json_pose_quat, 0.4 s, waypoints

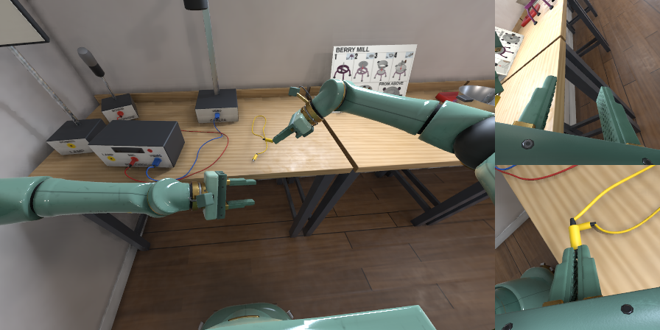R 598 -150 110, 12 63 -76, 89 -42 -21, 4. L 404 -37 91, 17 -94 -29, -62 12 -77, 46. Base. Head -5 48. Camera 158 -7 479, 67 -6 -74, -9 -100 0
{"right": {"position": [0.598, -0.150, 0.110], "rotation": [0.259, -0.811, -0.473, -0.227], "gripper": 0.004}, "left": {"position": [0.404, -0.037, 0.091], "rotation": [0.135, 0.317, -0.737, 0.582], "gripper": 0.046}, "base": [0.000, 0.000, 0.000], "head": [-0.091, 0.839]}

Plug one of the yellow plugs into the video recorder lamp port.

{"right": {"position": [0.583, -0.162, 0.123], "rotation": [0.283, -0.723, -0.593, -0.215], "gripper": 0.000}, "left": {"position": [0.457, -0.091, 0.112], "rotation": [-0.011, 0.311, -0.708, 0.634]}}
